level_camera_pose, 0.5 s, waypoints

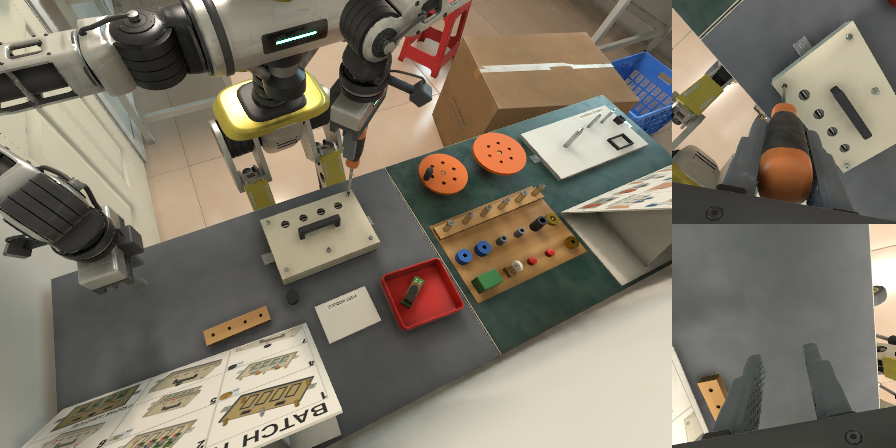R -309 538 191, 0 100 0, -40 0 91, 32. L 52 445 401, 0 100 0, -45 0 -89, 29. Base. Camera 1451, 4 88 48, 100 -5 0
R423635298500600500460500591032 L513611350500600500455500411029 B500500500

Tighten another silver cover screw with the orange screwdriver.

L513612350500600500400500498001
